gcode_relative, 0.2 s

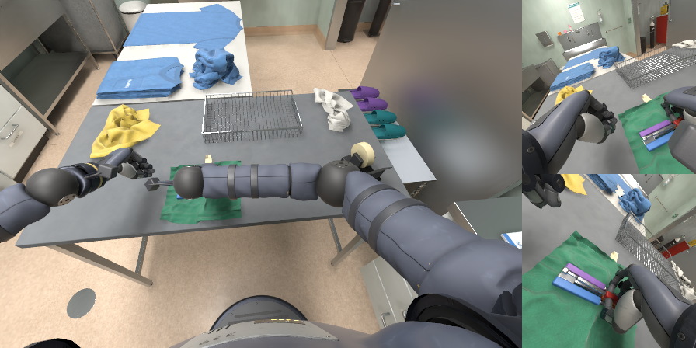R 503 114 848, 0 -5 -100, 100 -7 0, 2, tips 18 34 106, 20 57 108, 7 45 63, -10 42 56, -22 42 51. L 519 271 938, 19 -37 -91, -98 0 -20, 0, tips 14 -43 123, 22 -52 126, 4 -50 125, -13 -51 122, -27 -53 109. Base. Head -6 54. Camera 122 -7 1439, 58 -6 -81, -10 -99 0

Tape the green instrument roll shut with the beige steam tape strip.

T1 G91 G1 X0.8 Y-0.2 Z-2.4 A0.0 B0.0 C0.0 S0.0
T1 M100 (thumb) -0.8 -6.8 3.9
T1 M100 (index) 0.2 5.1 2.7
